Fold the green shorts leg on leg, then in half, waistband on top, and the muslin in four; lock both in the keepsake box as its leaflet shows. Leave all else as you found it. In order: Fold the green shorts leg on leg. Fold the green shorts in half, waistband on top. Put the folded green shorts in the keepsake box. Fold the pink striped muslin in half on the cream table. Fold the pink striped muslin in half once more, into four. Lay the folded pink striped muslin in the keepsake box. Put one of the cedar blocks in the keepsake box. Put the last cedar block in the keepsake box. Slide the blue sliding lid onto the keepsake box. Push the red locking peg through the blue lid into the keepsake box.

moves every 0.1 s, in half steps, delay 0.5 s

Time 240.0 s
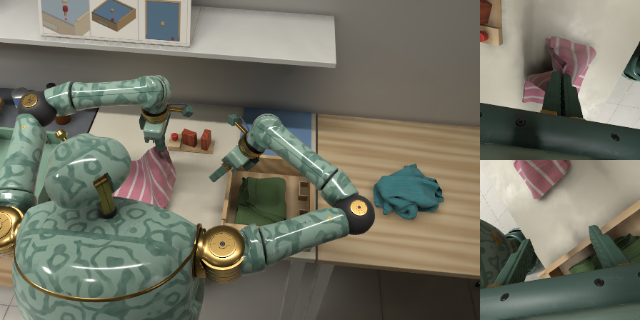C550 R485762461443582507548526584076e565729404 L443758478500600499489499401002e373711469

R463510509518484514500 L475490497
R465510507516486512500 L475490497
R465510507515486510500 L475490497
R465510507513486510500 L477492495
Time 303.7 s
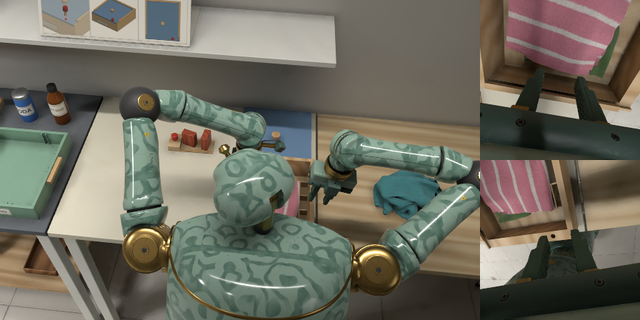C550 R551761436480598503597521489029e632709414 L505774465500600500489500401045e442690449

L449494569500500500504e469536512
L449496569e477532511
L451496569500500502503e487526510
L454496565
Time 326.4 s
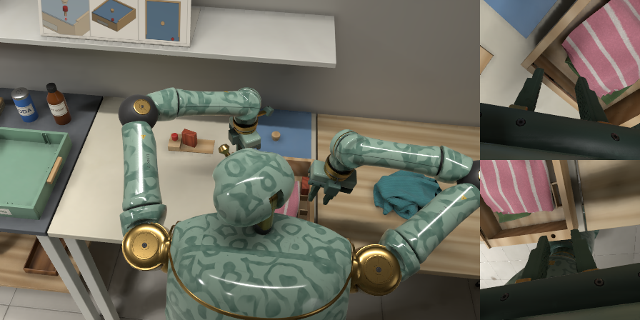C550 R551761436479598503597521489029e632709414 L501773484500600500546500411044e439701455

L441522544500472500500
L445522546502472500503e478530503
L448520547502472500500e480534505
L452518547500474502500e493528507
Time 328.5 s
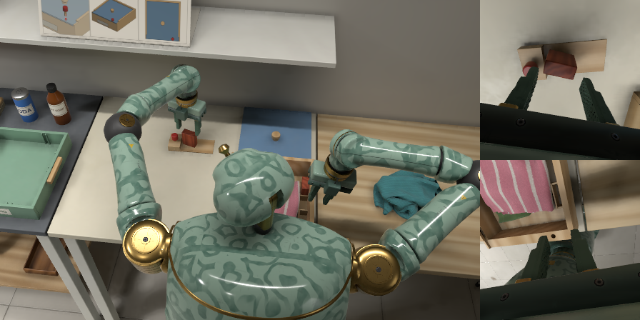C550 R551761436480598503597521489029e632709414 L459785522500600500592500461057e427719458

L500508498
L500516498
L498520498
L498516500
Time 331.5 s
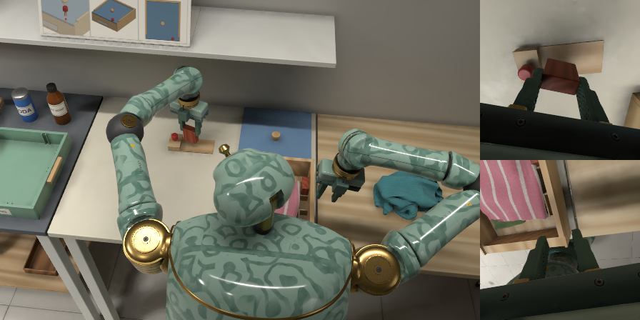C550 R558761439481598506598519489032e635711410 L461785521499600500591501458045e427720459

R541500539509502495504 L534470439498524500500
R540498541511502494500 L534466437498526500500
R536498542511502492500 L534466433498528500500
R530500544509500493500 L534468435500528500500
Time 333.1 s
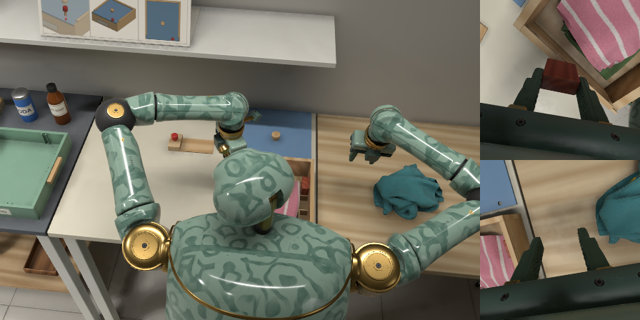C550 R587764475495596528599508490047e639720406 L495768472499600500539500408045e426702452

L571500458498524498500
R500498500 L570500463500522498500
L568502465500520500500
L569508469500516500500
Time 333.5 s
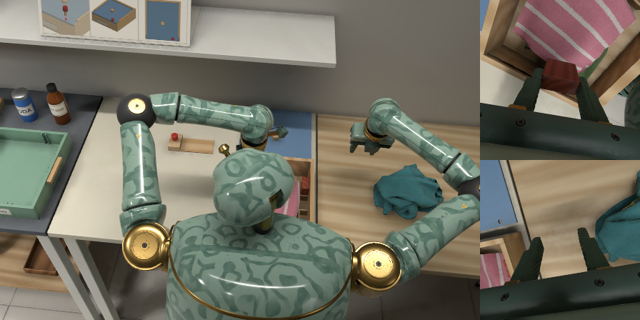C550 R589766485497595530599506490049e636721412 L510767461499600501521501402045e438700455

L567516471500512498500
L561522474502512498500
L554526479502512498500
L545530486500508498500
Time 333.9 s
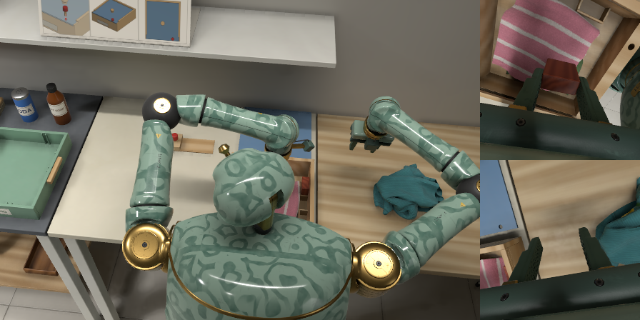C550 R589766487498595531599506490050e636722413 L525768452499600500504500400045e453699455

L533536492500506498500
L524542495
L516544496
L508530497
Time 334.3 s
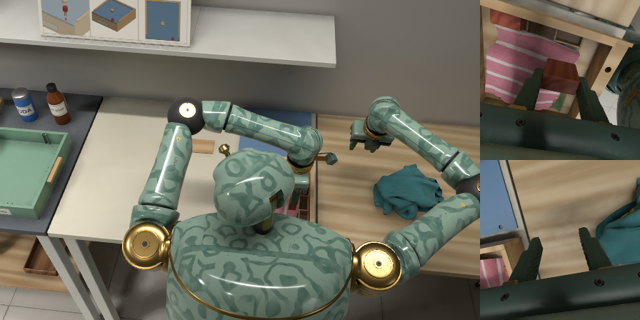C550 R589766487498595531599506490050e636722413 L539771447499600500494500400045e467702455

hold
hold
L500498498
hold
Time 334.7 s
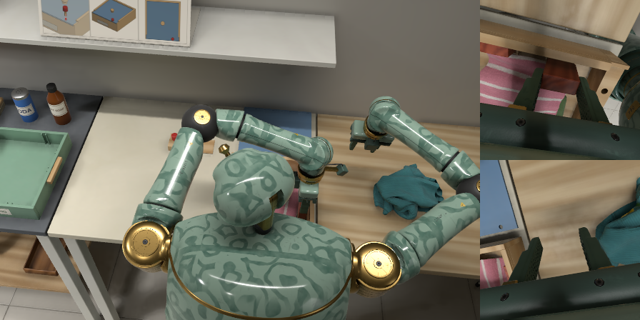C550 R589766487498595531599506490050e636722413 L545780445500600500490500401045e475708455

L502502498
L504506497
L504508497500498500500
L504506497
hold
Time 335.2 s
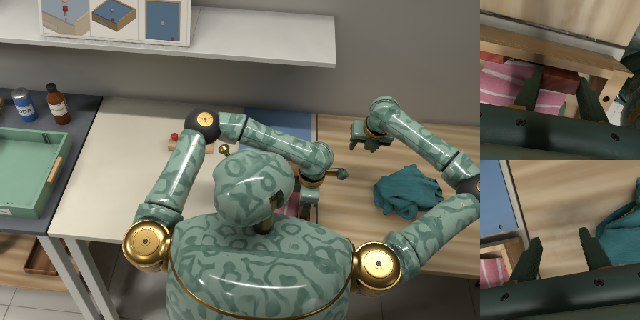C550 R589766487498595531599506490050e636722413 L546782445500600500490500400045e477711455

L502500498
hold
hold
L500508498
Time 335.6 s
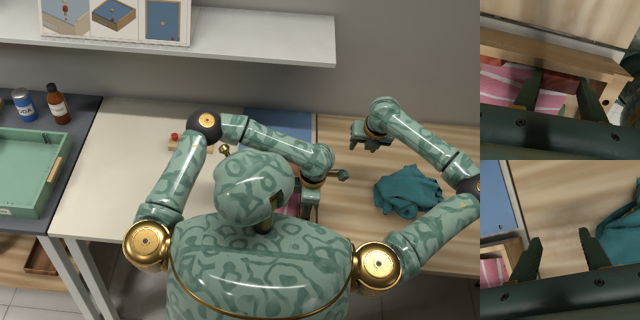C550 R589766487498595531599506490050e636722413 L547784445500600500491500400045e478711455

L500514498
L500512500
hold
hold
hold
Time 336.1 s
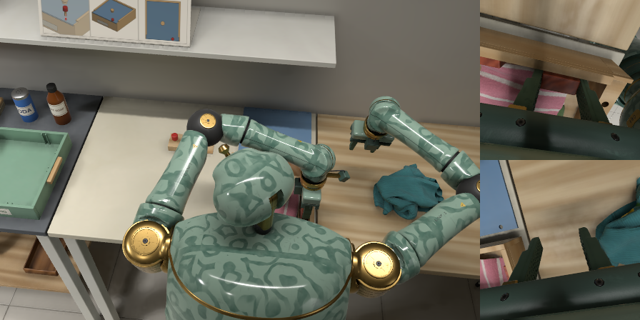C550 R589766487498595531599506490050e636722413 L547784445500600500491500400045e478712455

L500508498
L500516498
L500514498
hold
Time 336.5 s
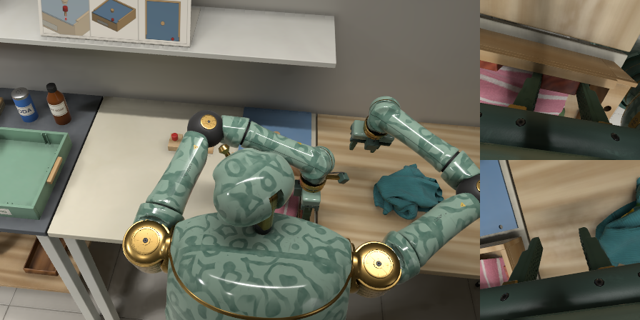C550 R589766487498595531599506490050e636722413 L547786445500600500491500400045e478713455

hold
hold
L500506498
L500512498
hold
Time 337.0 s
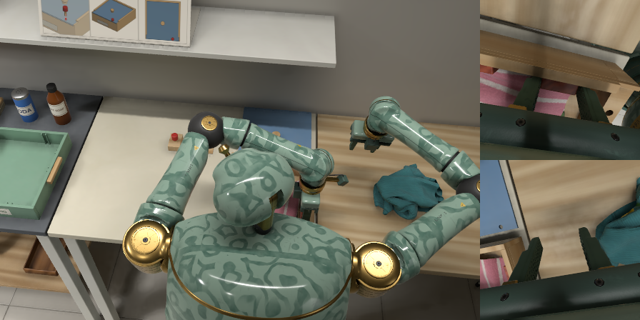C550 R589766487498595531599506490050e636722413 L547789445500600500491500400045e479715455

R500500500
hold
hold
L500504500
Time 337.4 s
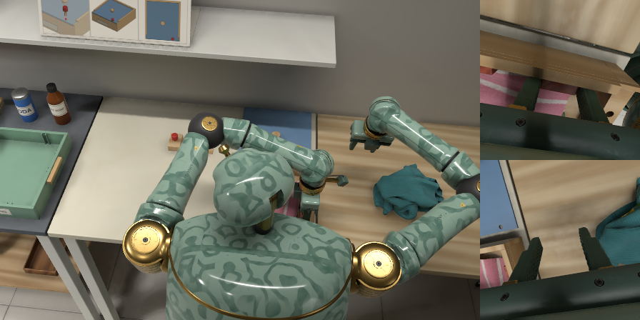C550 R589766487498595531599506490050e636722413 L547789445500600500491500400045e479715455

L500500500500500502510
L500500500500500502508
L500500498502500500500
hold
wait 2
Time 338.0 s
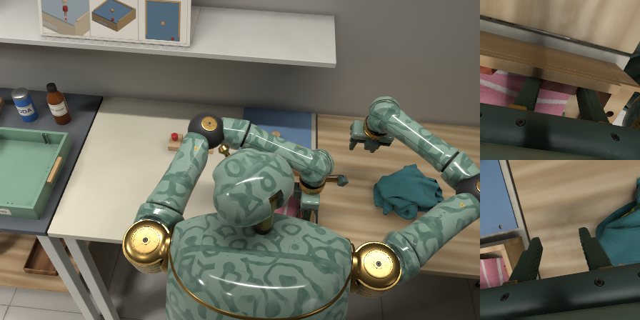C550 R589766487498595531599506490050e636722413 L547789445500600500491500400045e479715455

hold
hold
L498492500
L498484500
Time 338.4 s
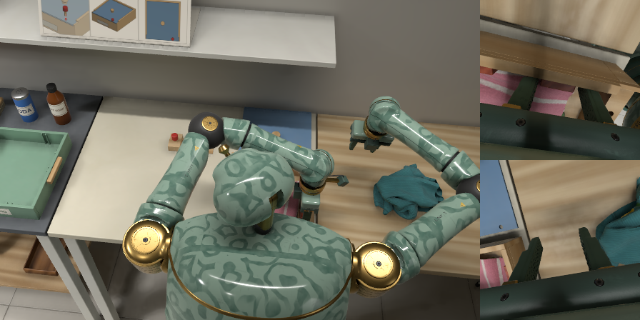C550 R589766487498595531599506490050e636722413 L547789445500600500491500400053e479715455

L496480501
L496484501
L498490500
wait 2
L500500498500500500462
hold
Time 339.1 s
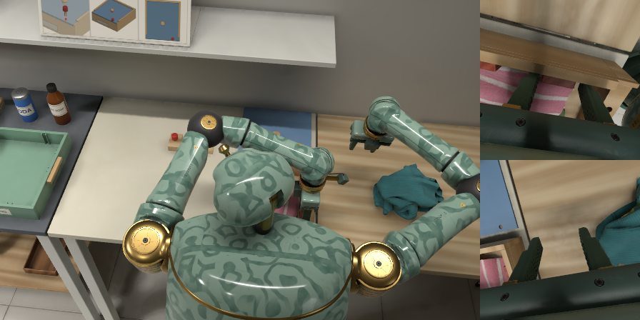C550 R589766487498595531599506490050e636722413 L547787445500600500491500400053e478713455

hold
hold
hold
L500504500
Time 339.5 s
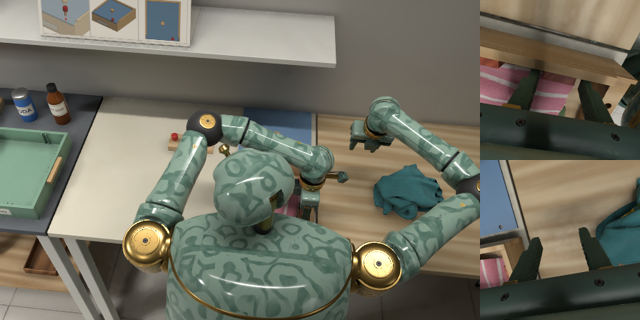C550 R589766487498595531599506490050e636722413 L547785445500600500491500400053e478713455

L500508500
hold
hold
hold
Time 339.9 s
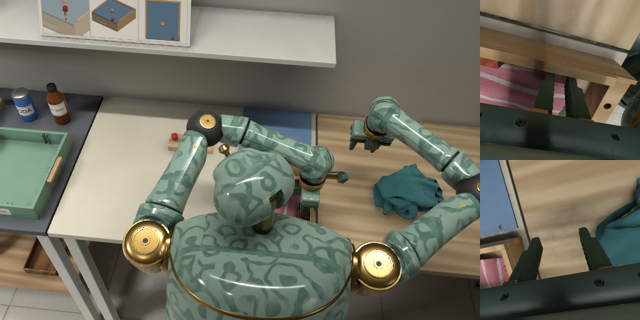C550 R589766487498595531599506490050e636722413 L547786445500600500491500400015e478713455

L500504498
L500508498
L498508498
hold
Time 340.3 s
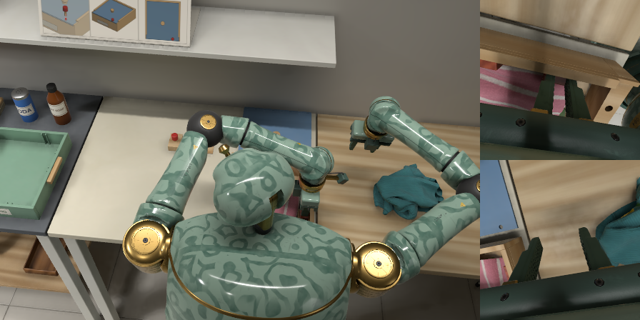C550 R589766487498595531599506490050e636722413 L547787445500600500491500400015e478713455

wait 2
L498514500
L498520500
L498522498
hold
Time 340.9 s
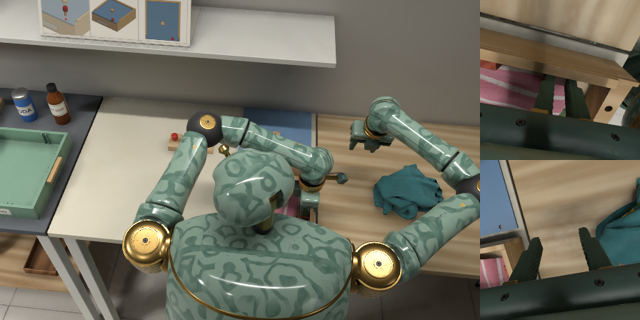C550 R589766487498595531599506490050e636722413 L547787445500600500491500400015e478714455

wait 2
L498506498
L498494498
L500490500
hold
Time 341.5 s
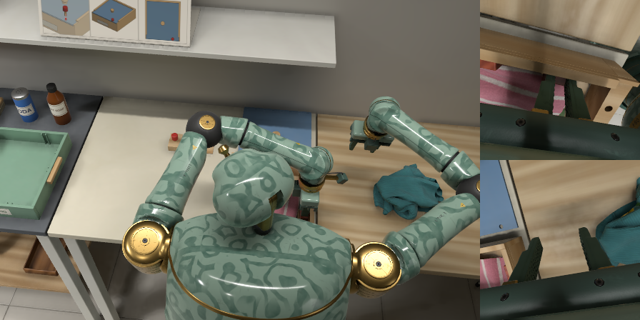C550 R589766487498595531599506490050e636722413 L547787445500600500491500400014e478714455

L500496498
hold
L498496500
R497502504 L496478501
R491504509502498498500 L492458501
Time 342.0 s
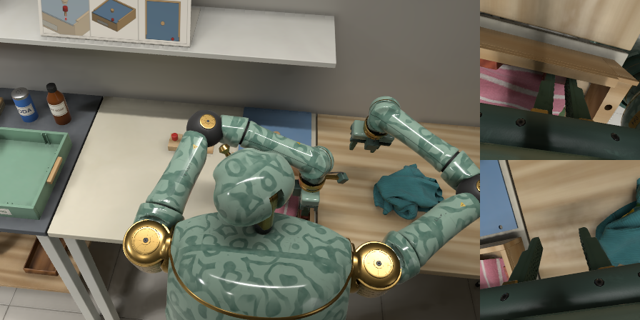C550 R589766487498595531599506490050e636722413 L547786445500600500491500400015e478713455

R486506514 L486450504
R482506516504498499500 L480454505
R477508523504496499500 L471462508
R469510528504494497503 L461468511
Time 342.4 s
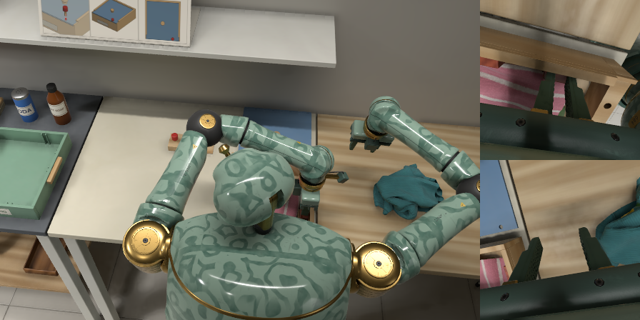C550 R589766487498595531599506490050e636722413 L546785445500600500491500400015e478713455

R458514534504494497500 L448470519
R450514537504496497500 L437474526500502500500
R443516542504496497500 L427476530
R438518547504494499500 L422480533498502502500
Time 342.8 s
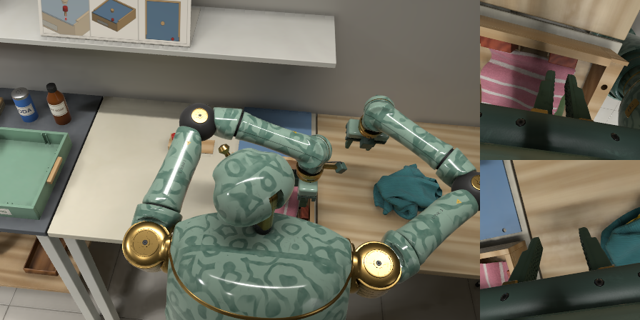C550 R586767490498594533600505492050e634722416 L543775446500600500491500400015e474707455

R436518547506494499500 L420482535
R437518545506494497500 L420486535
R437520543 L422488533
R441520540502496500500e443506540 L428490532
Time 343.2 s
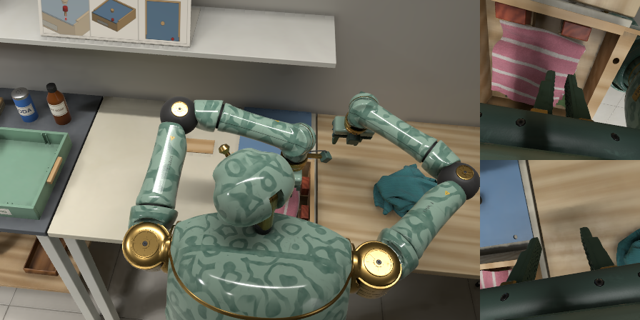C550 R577771498498594535600503495053e628723424 L532769450500600501490501401015e463703456

R443522540502496500500 L432492533
R443520540502496498500 L432494533
R442522538502496498500 L432494533
R444522536 L432494533
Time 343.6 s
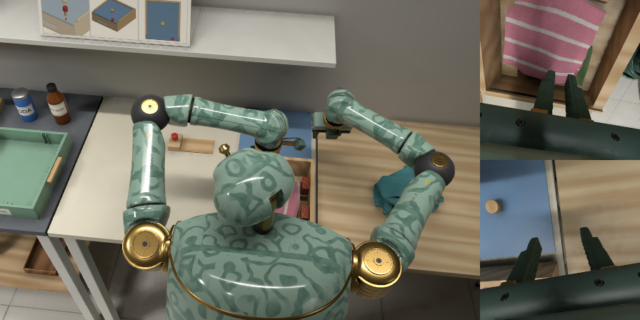C550 R564775508498593537600502500053e617725434 L515766458500600500489500401015e446702457

R448520533504498499500 L437494530
R452520531502496500500 L441496530
R454520530502496500500 L445496529
R455520528 L447498529
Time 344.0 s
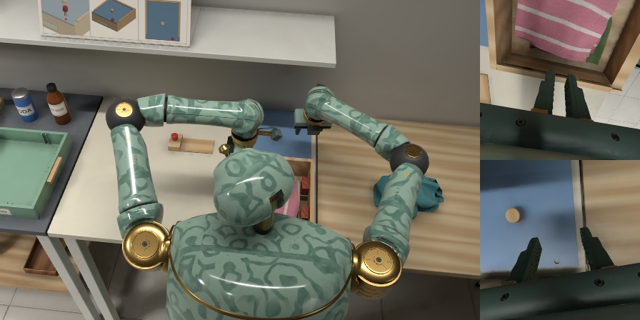C550 R551780516498593537600501502053e604727442 L500765465500600500489500401015e431704455

R459518524502498498500 L451498525
R464514521 L458498522
R478508513502498500500 L475498511
hold
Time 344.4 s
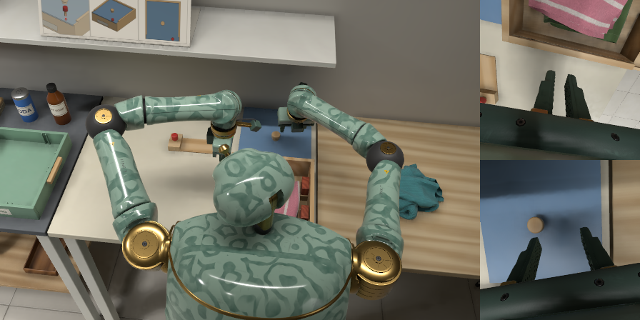C550 R540784523497593538600501505053e591731447 L487764471500600500489500401015e419706452

hold
hold
R496508501
R494518503500500500495
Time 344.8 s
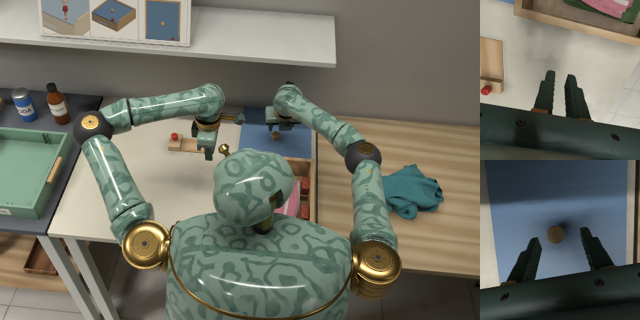C550 R532788528498592538600500506053e578734449 L478763477500600500489500401015e412709449

R494526503 L500500500
R494528503500500500497
R496530503
R498530500
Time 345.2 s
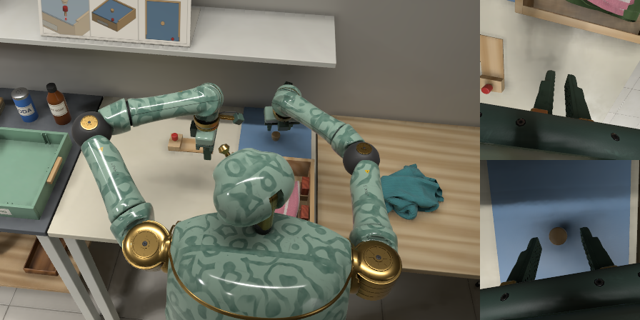C550 R531789528497592539600500506053e577734449 L477763477500600500489500401015e411709448

R500528500
R500522500
R500512500 L500498498
R500504500502500500497
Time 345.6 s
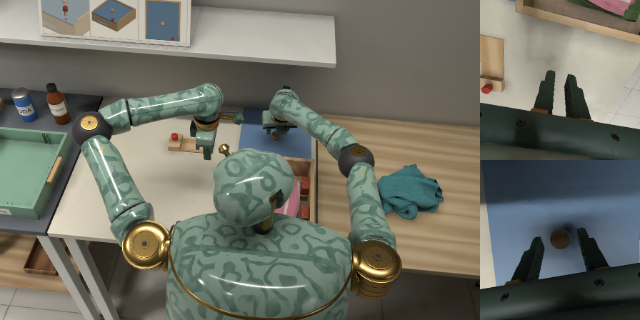C550 R530794529498592539600500506046e575737450 L477764477500600500489500401015e411709448

hold
R500498498500500500500
hold
hold
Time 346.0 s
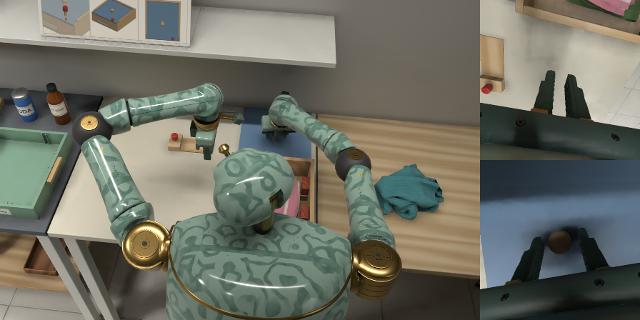C550 R530800529497592539600500506046e573741449 L477764477500600500489500401015e411709448

hold
R500498500500500500491
hold
hold
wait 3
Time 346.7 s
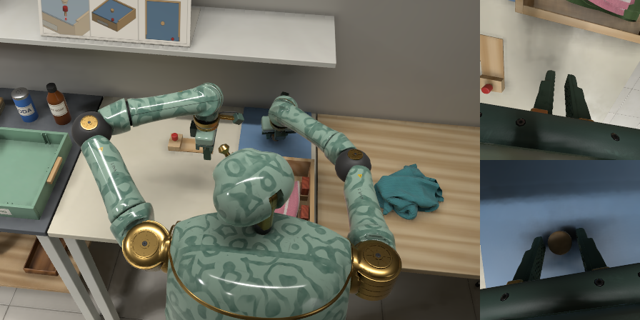C550 R530800530497592539600500506043e573741449 L477764477500600500489500401015e411709448

hold
hold
R502500498500500500492
hold
